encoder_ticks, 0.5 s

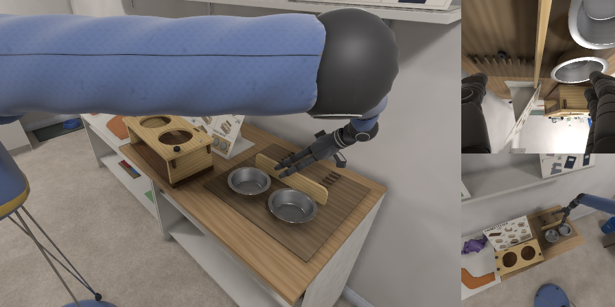R joints 97 61 -125 72 -44 51 -57, 818 -547 142, 8 67 -74, -99 16 4, 152, tips 0 -92 177, 15 91 178, -15 90 178. Torso joints 784. Base. Camera 55 -794 685, 68 48 -56, 57 -82 0
3153,2745,631,2863,1550,2623,1405,152,0,-92,177,15,91,178,-15,90,178,784,0,0,2048

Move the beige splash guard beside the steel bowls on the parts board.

3153,2745,631,2862,1550,2623,1405,136,0,-79,177,15,79,178,-15,78,178,784,0,0,2048
